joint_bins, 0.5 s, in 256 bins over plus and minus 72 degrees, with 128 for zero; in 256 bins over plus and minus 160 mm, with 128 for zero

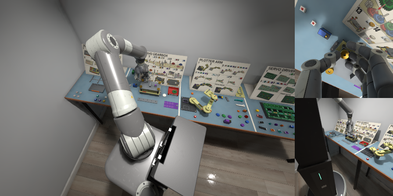R joints 35 52 -40 92 24 58 25, 329 -537 116, -2 -2 -100, -64 -77 3, 19, tips 0 -20 175, 30 14 176, 0 22 179, -30 15 176. Torso joints 867. Base. Head -64 56. Camera -29 92 874, 25 -50 -83, -90 -44 0

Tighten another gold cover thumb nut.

125 130 124 127 130 131 141 46 128 118 131 128 132 128 128 140 131 128 132 128 128 128 128 128 128 128
